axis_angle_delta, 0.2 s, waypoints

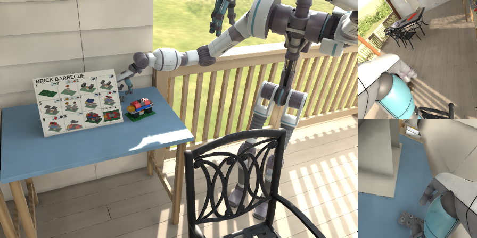R 416 -865 816, 12 5 -99, 60 -80 3, 29, tips 24 24 133, 25 93 135, 9 54 92. L 682 -127 1479, 0 0 -100, -100 0 0, 119, tips 21 14 152, 30 -130 154, 6 -130 154. Base. Camera 1707 310 1803, -72 -41 -56, -53 84 7

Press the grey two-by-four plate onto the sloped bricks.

right position: 0.1 0.0 -1.1; rotation: -0.91 0.42 -0.03 0.2; gripper: 2.9; thumb: 0.0 0.0 0.0; index: 0.0 0.1 0.0; middle: 0.0 0.0 0.0
left position: 0.1 0.0 -0.1; rotation: 0.13 0.99 0.05 0.1; index: 0.0 0.0 0.0; middle: 0.0 0.0 0.0
base: 0.0 0.0 0.0
